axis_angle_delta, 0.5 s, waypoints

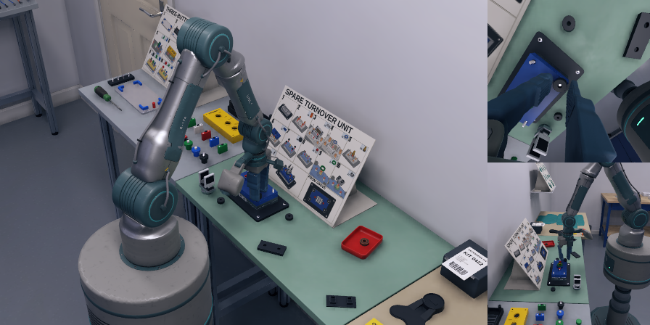R 448 6 936, -1 1 -100, -98 -20 0, 29. Base. Camera -745 -1081 2218, 59 56 -58, 68 -74 -2

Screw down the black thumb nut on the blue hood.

position: 1.1 -1.2 -0.2; rotation: 0.00 0.00 1.00 61.2
base: 0.0 0.0 0.0
